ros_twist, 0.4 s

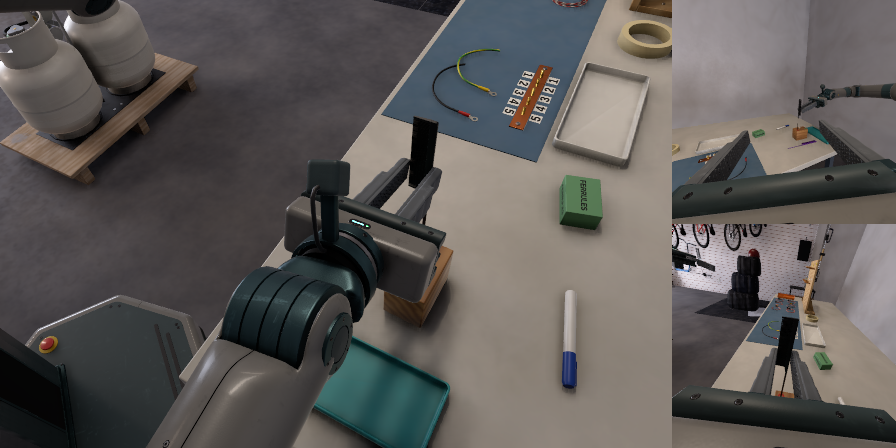R 645 -332 1010, 76 55 -35, 58 -81 0, 25. L 708 184 1100, 9 -99 -7, -98 -10 17, 128. Camera 432 -621 1396, 22 56 -79, 89 -45 -7

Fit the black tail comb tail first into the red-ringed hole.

right_twist: {linear: {x: 0.001, y: 0.000, z: -0.025}, angular: {x: 0.00, y: 0.00, z: 0.00}}
right_gripper: {position: 0.012}
left_twist: {linear: {x: 0.000, y: 0.000, z: 0.000}, angular: {x: 0.00, y: 0.00, z: 0.00}}
left_gripper: {position: 0.128}
